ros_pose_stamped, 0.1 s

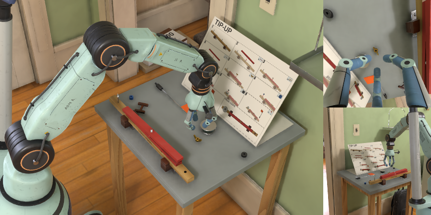R 516 60 90, -1 0 -100, -83 56 1, 32, tips 0 -24 147, 21 12 146, -21 12 146. Base. Camera 1 -1025 1274, 24 69 -68, 94 -33 0
pose: {position: {x: 0.5159, y: 0.0599, z: 0.0896}, orientation: {x: 0.470, y: -0.883, z: -0.004, w: 0.003}}
gripper: {position: 0.0321}
thumb: {thumb_x: 0.0000, thumb_y: -0.0238, thumb_z: 0.1465}
index: {index_x: 0.0210, index_y: 0.0123, index_z: 0.1461}
middle: {middle_x: -0.0209, middle_y: 0.0120, middle_z: 0.1462}
base: {forward: 0.0000, left: 0.0000, turn_left: 0.000}

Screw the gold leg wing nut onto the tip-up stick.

pose: {position: {x: 0.5210, y: 0.0592, z: 0.0516}, orientation: {x: 0.482, y: -0.876, z: -0.001, w: 0.000}}
gripper: {position: 0.0336}
thumb: {thumb_x: 0.0000, thumb_y: -0.0247, thumb_z: 0.1470}
index: {index_x: 0.0212, index_y: 0.0129, index_z: 0.1466}
middle: {middle_x: -0.0219, middle_y: 0.0124, middle_z: 0.1467}
